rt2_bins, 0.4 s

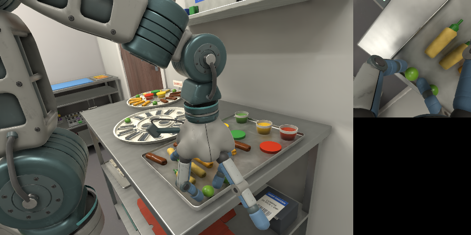R 394 -212 26, 0 2 -100, 100 0 0, 30, tips 0 -25 158, 124 0 138, 0 24 158, -124 0 138. Base. Camera 187 -472 320, 48 80 -37, 82 -56 -14

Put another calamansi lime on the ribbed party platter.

0 128 129 128 128 128 128 243 128 132 128 128 128 128 128 124 127 128 128 128 128 128 128
